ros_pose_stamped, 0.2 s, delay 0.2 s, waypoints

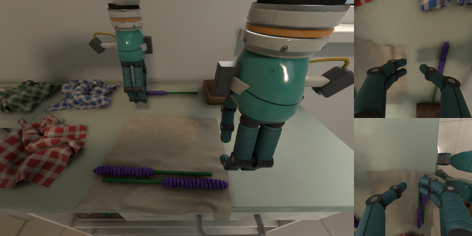R 321 -86 871, 1 0 -100, -100 1 -1, 25, tips 0 -22 145, 12 20 146, -12 20 146. L 501 94 860, 1 1 -100, 100 0 1, 26, tips 0 22 146, 12 -21 146, -12 -21 146. Base. Head 0 42. Camera 192 0 1049, 74 0 -67, 0 -100 0
right_pose: {position: {x: 0.3215, y: -0.0864, z: 0.8705}, orientation: {x: -0.703, y: 0.711, z: -0.005, w: 0.005}}
right_gripper: {position: 0.0247}
right_thumb: {thumb_x: 0.0000, thumb_y: -0.0217, thumb_z: 0.1450}
right_index: {index_x: 0.0115, index_y: 0.0202, index_z: 0.1464}
right_middle: {middle_x: -0.0115, middle_y: 0.0200, middle_z: 0.1463}
left_pose: {position: {x: 0.5015, y: 0.0943, z: 0.8598}, orientation: {x: 0.708, y: 0.706, z: 0.006, w: 0.001}}
left_gripper: {position: 0.0261}
left_thumb: {thumb_x: 0.0000, thumb_y: 0.0225, thumb_z: 0.1455}
left_index: {index_x: 0.0115, index_y: -0.0209, index_z: 0.1465}
left_middle: {middle_x: -0.0115, middle_y: -0.0207, middle_z: 0.1464}
base: {forward: 0.0000, left: 0.0000, turn_left: 0.000}
head: {pan: -0.002, tilt: 0.733}

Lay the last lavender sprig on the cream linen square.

right_pose: {position: {x: 0.3213, y: -0.0874, z: 0.8708}, orientation: {x: -0.703, y: 0.711, z: -0.004, w: 0.005}}
right_gripper: {position: 0.0248}
right_thumb: {thumb_x: 0.0000, thumb_y: -0.0218, thumb_z: 0.1450}
right_index: {index_x: 0.0115, index_y: 0.0198, index_z: 0.1463}
right_middle: {middle_x: -0.0115, middle_y: 0.0201, middle_z: 0.1462}
left_pose: {position: {x: 0.5565, y: 0.0942, z: 0.8598}, orientation: {x: 0.712, y: 0.702, z: -0.002, w: -0.007}}
left_gripper: {position: 0.0253}
left_thumb: {thumb_x: 0.0000, thumb_y: 0.0226, thumb_z: 0.1455}
left_index: {index_x: 0.0115, index_y: -0.0210, index_z: 0.1464}
left_middle: {middle_x: -0.0115, middle_y: -0.0208, middle_z: 0.1464}
base: {forward: -0.0001, left: 0.0003, turn_left: 0.000}
